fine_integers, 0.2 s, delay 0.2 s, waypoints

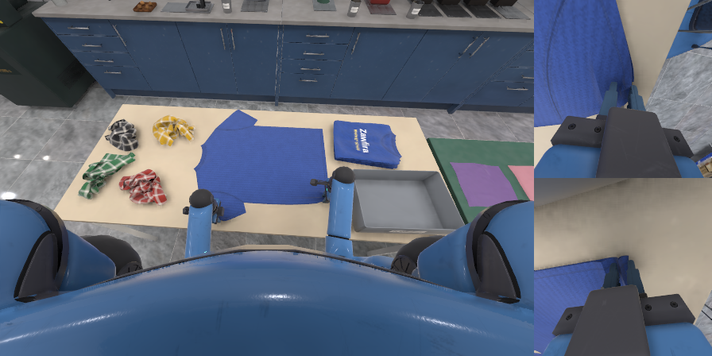R 406 -279 14, 1 0 -100, -100 7 -1, 18. L 314 224 15, 0 0 -100, -100 7 0, 22. Base. Head 0 62. Camera 93 0 811, 47 0 -88, 0 -100 0
40614,-27942,1423,-21451,22899,-95,1763,31410,22371,1463,-21428,22950,-13,2227,0,0,0,18,10827

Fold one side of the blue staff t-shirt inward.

40541,-27914,1097,-21595,22845,64,1317,31362,22317,1235,-21557,22795,-6,1664,37,-38,0,23,10826
